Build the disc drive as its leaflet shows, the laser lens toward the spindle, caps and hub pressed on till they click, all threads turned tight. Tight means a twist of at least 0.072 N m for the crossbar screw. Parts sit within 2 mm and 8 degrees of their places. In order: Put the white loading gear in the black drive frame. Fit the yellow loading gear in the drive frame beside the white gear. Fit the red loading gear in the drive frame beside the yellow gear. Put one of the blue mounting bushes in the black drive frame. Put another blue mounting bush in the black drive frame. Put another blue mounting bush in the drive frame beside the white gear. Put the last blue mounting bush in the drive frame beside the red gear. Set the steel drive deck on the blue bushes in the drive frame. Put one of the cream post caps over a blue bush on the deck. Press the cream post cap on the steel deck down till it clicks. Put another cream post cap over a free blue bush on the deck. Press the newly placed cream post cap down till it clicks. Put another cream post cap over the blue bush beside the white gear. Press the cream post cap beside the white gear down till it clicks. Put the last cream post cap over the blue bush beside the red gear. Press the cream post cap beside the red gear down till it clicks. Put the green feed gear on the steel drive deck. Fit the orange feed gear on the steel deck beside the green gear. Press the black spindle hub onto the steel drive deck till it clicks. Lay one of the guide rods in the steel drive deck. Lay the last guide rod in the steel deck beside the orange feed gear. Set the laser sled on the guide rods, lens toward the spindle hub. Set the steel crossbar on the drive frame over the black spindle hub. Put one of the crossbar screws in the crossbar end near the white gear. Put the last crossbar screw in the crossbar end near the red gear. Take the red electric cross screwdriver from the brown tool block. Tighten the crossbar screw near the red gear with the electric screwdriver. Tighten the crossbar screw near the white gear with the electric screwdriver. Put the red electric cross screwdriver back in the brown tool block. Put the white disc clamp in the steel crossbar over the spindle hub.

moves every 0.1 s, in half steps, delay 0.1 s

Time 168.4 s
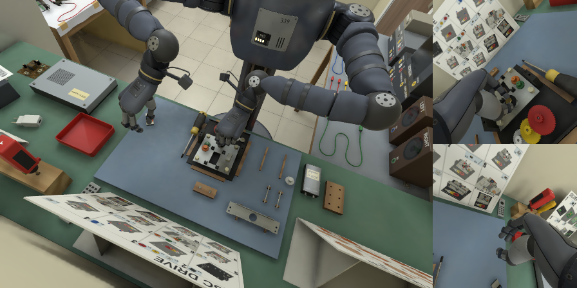C557 R461637350501600500429501430020t515530624i524564625m506565625r490540566l479539560e428579430 L520662355496600493561508579003t515468624i516444626m507455563r490457556l478458551e608599342

hold
L502506500t503487496i502511496
L500512500t503482494i503517493
L500516500t503481494
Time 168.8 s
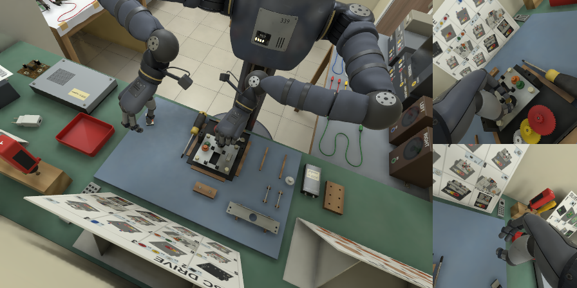C557 R461637350501600500429501430020t515530624i524564625m506565625r490540566l479539560e428579430 L520663355496600493561508579003t515468624i516444626m507455563r490457556l478458551e608599342

L500520500i503518493
L500526500
L500530500
L502532500
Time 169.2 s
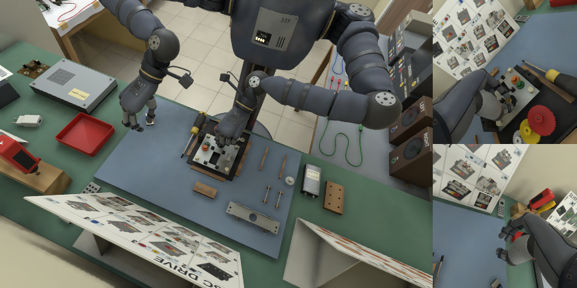C557 R462636350500600500429500430020t515530624i524564625m506565625r490540566l479539560e428579430 L520663355495600492561509579003t515468624i517444626m507455563r490457556l478458551e608600342

hold
hold
Rt500498500i500502500m500499500
Rt500490502i499513503m499493496
Rt500478502i497525502m499480476
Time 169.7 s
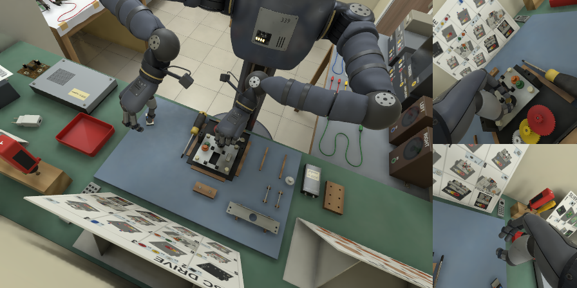C557 R462636350500600500429500430021t515529624i524565626m506564625r490540566l479539560e428579430 L520663355495600492561510579003t515468624i518444626m507455563r490457556l478458551e608600342

Rt500466499i493532499m500479459
Rt501471498i494525497m501489459
Ri495514497m501499474
Rt500491498i497508498m501501489
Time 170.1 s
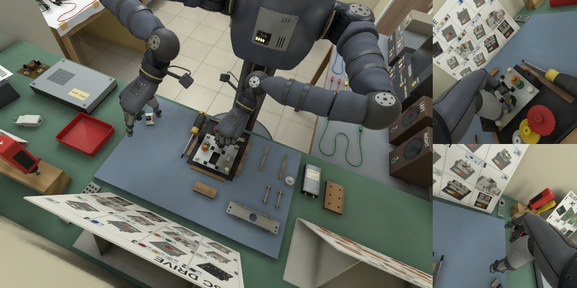C557 R462636350500600500429500430062t515495625i518600626m506543581r490540566l479539560e428579430 L520663355495600492561510579003t515468624i518444626m507455563r490457556l478458551e608600342

Rt500495498i498505498m500500496
hold
hold
hold
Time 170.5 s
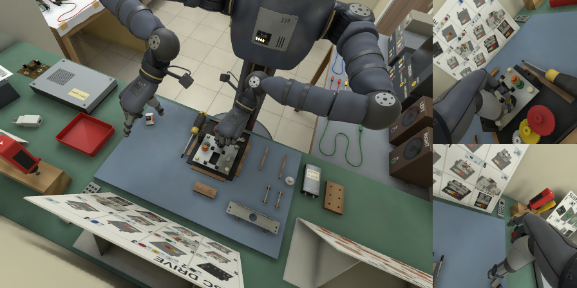C557 R462636350500600500429500430072t516488623i515605624m506543574r490540566l479539560e428579430 L520663355495600492561510579003t515468624i518444626m507455563r490457556l478458551e608600342

Rt500513502i500487502 L502520500t501489497i501512496
Rt500517500i500482498 L502512500t500498500i500502500
Rt500517496i500484496 L500506500t500502500i500499500
Rt499513489i500487486 L502500500t500503500i500497500
Rt500512484i501488485 L502498500t500505500i500497499
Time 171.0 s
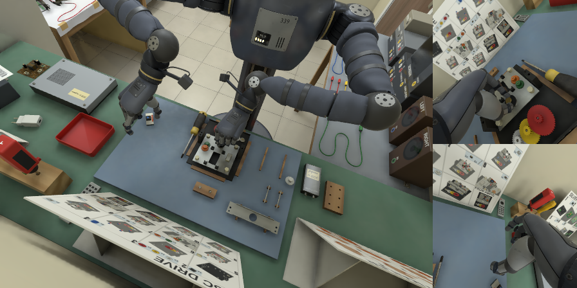C557 R461637350501600500429501430047t516504623i515588622m506543574r490540566l479539560e428580430 L520663355496600493561508579004t515468624i518442627m507455563r490457556l478458551e608600342

Rt501511487i501489489 L500498500t500507500i499492499m500500502r500501501l500501501
Rt501513492i501490495 L500498500t500507500i498490499m500501506r500500503l500501504
Rt501510497i501490499 L500498500t500503500i498493500r500501504l500501503
Rt501511500i501488500 L500490500t500499500m500500506r500502507l501501506
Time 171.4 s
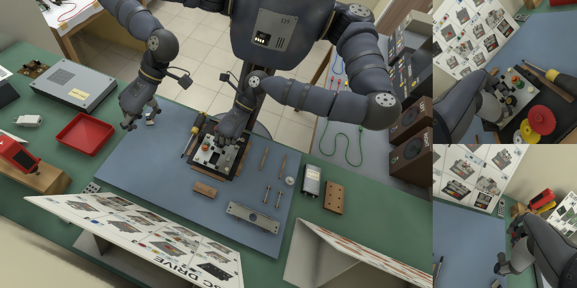C557 R461637350501600500429501430025t516519607i516574608m506543574r490540566l479539560e428579430 L520662355496600493561508579014t515475624i517435626m507456565r490458557l478459552e608599342

Rt501507500i501495500 L500480500i499500500m500500506
Rt501505500i501495500 L500460500r500501504l501501504e502468498
Rt500504500 L500438500r500500502
Rt499495499i500496499m500500499r500500499l500500499 L500416500r500500502
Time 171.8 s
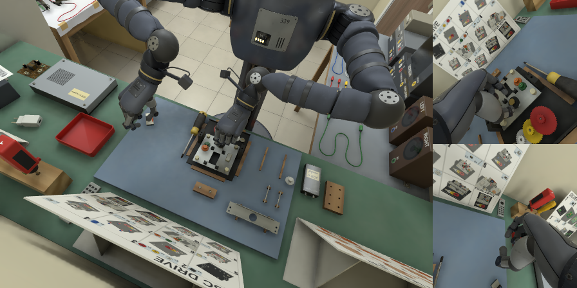C557 R461637350501600500429501430010t518529607i518564608m506543574r490540566l479539560e428580430 L520658355496600493561508579015t515474624i515432626m507456573r490460564l479461558e609596342

Rt500498500i500499500m500501500r500499500l501500500 L500400500502500498500l500500501
Ri500499500r500499500 L502392500e505432507
Rt500504499i500497499m500500499r500500499l500500499 L502390500502500500500e508434509
Rt500504500i499500500m500500501r500501500l499500500 L502392500504500499500e510438510
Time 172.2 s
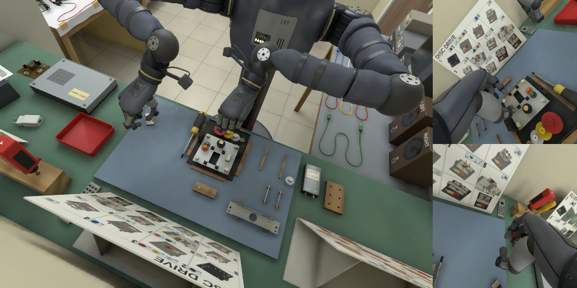C557 R461637350501600500429501430010t517528607i518562608m506544574r490540566l479539559e428580430 L521637355497600493561507579015t515474624i515432626m507456574r490460566l479461560e610583343

R502500500t500502499i500498499m500499500r500501500l500500499 L507396497
R515504495t500502500i500501500m500500501r500500501l500500501 L528402485502500498500
R530508488500498500500t500501500i500501500 L550416472502500498500
R549512480500486500500 L574444459
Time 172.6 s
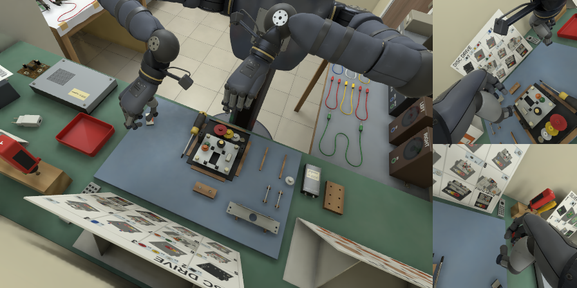C557 R462637349501600500429501430006t517531606i518560607m506543574r490540566l479539559e428579429 L523614354498600495561505579015t515474624i515432626m507456574r490460566l479461560e615571345

R565516475502472500500 L591472452504500499500
R574518474502462500500 L596490449e607520518
R578520471502456500500e519500460 L596498449502500500500e605520527
R580520470502454498500e521500459 L596500449
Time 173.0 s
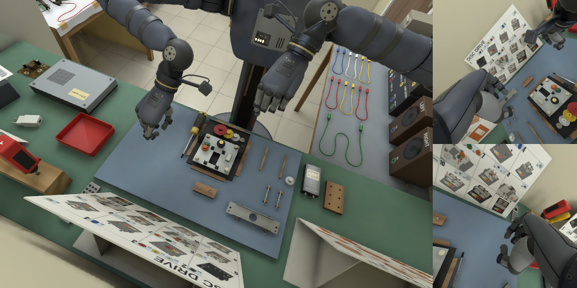C557 R475640344501600502443502418006t517532606i518562608m506543574r490540566l478539560e431580421 L541606344498600497561503579015t515474624i515432626m507456574r490460566l479461560e635572348

R580522470502452498500e521506459 L597502451502500498500
R580522470502452498500e523506459 L596502449504500497500
R579520468501454496500e528506456 L596500449
R579522468501454496500e527510458 L596502449
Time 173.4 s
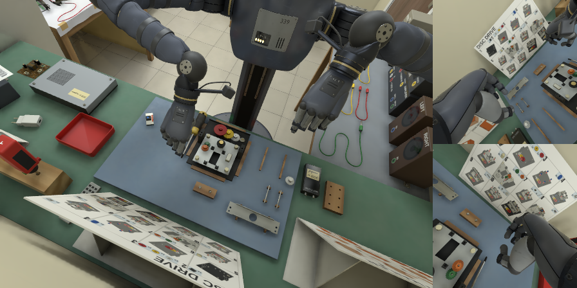C557 R493645338501600504476504403006t517532606i518562608m506543574r490540566l478539560e437580411 L562606332499600499561501579015t515474624i515432626m507456574r490460566l479461560e656578355

R580522470501454496500e532514455 L591504452502500498500
R580522470501454496500e536512454 L572512462
R579520468501454496500 L550518472
R580520470501454496500 L526514487
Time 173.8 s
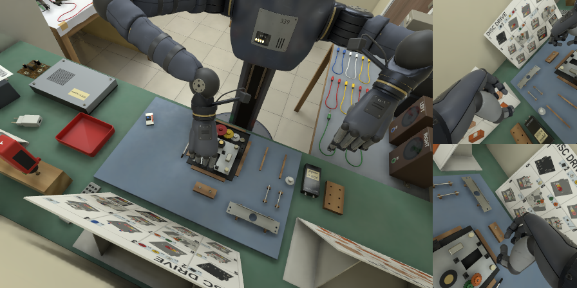C557 R511650331502600506511506401006t517532606i518562608m506543574r490540566l478539560e444582401 L581607322500600500561500579015t515474624i515432626m507456574r490460566l479461560e670583364

R580520470499454496500
R580522470499454494500
R579522468501454494500
R579520468501454496500
